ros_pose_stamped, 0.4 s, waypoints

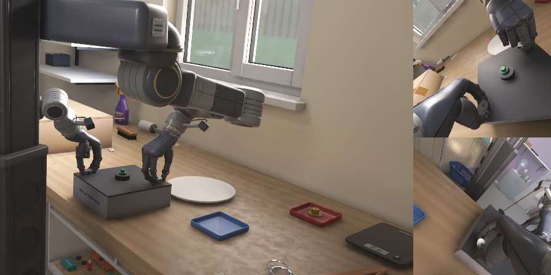R 423 -94 89, 1 0 -100, -91 41 -1, 20, tips 15 27 125, 24 61 126, 6 64 125, -10 40 66, -21 39 60. L 371 114 89, 0 0 -100, -98 21 0, 20, tips 15 -29 124, 24 -64 126, 7 -64 125, -10 -40 65, -21 -39 58. Base. Camera -739 -602 523, 93 29 -23, 32 -94 9
right_pose: {position: {x: 0.4226, y: -0.0936, z: 0.0890}, orientation: {x: -0.544, y: 0.839, z: -0.001, w: 0.004}}
right_gripper: {position: 0.0203}
right_thumb: {thumb_x: 0.0154, thumb_y: 0.0272, thumb_z: 0.1246}
right_index: {index_x: 0.0238, index_y: 0.0612, index_z: 0.1255}
right_middle: {middle_x: 0.0065, middle_y: 0.0638, middle_z: 0.1253}
right_ring: {ring_x: -0.0099, ring_y: 0.0401, ring_z: 0.0662}
right_little: {little_x: -0.0209, little_y: 0.0388, little_z: 0.0596}
left_pose: {position: {x: 0.3715, y: 0.1139, z: 0.0890}, orientation: {x: 0.629, y: -0.777, z: -0.001, w: 0.000}}
left_gripper: {position: 0.0199}
left_thumb: {thumb_x: 0.0150, thumb_y: -0.0286, thumb_z: 0.1244}
left_index: {index_x: 0.0238, index_y: -0.0635, index_z: 0.1258}
left_middle: {middle_x: 0.0066, middle_y: -0.0636, middle_z: 0.1253}
left_ring: {ring_x: -0.0098, ring_y: -0.0401, ring_z: 0.0646}
left_little: {little_x: -0.0210, little_y: -0.0393, little_z: 0.0583}
base: {forward: 0.0000, left: 0.0000, turn_left: 0.000}

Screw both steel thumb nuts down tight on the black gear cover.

right_pose: {position: {x: 0.4234, y: -0.0933, z: 0.0879}, orientation: {x: -0.492, y: 0.870, z: -0.001, w: 0.003}}
right_gripper: {position: 0.0035}
right_thumb: {thumb_x: 0.0154, thumb_y: 0.0363, thumb_z: 0.1226}
right_index: {index_x: 0.0235, index_y: 0.0562, index_z: 0.1244}
right_middle: {middle_x: 0.0065, middle_y: 0.0592, middle_z: 0.1241}
right_ring: {ring_x: -0.0099, ring_y: 0.0400, ring_z: 0.0610}
right_little: {little_x: -0.0201, little_y: 0.0398, little_z: 0.0548}
left_pose: {position: {x: 0.3715, y: 0.1139, z: 0.0870}, orientation: {x: 0.577, y: -0.817, z: -0.002, w: 0.005}}
left_gripper: {position: 0.0049}
left_thumb: {thumb_x: 0.0160, thumb_y: -0.0369, thumb_z: 0.1224}
left_index: {index_x: 0.0236, index_y: -0.0586, index_z: 0.1246}
left_middle: {middle_x: 0.0066, middle_y: -0.0596, middle_z: 0.1233}
left_ring: {ring_x: -0.0097, ring_y: -0.0400, ring_z: 0.0606}
left_little: {little_x: -0.0200, little_y: -0.0393, little_z: 0.0553}
base: {forward: -0.0003, left: 0.0000, turn_left: 0.000}
